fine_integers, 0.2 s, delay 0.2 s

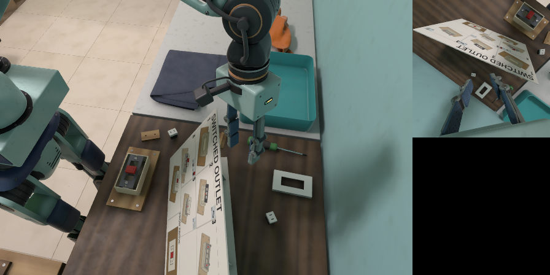R 631 -17 1117, 8 -13 -99, -76 63 -15, 50. Base. Camera 611 -326 1601, -11 54 -83, 98 18 -1
63069,-1674,111700,-13170,28254,-2434,4984,0,0,0

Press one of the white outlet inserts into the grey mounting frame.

70249,-2763,104425,-10790,28562,-1367,4984,-8,-3,0
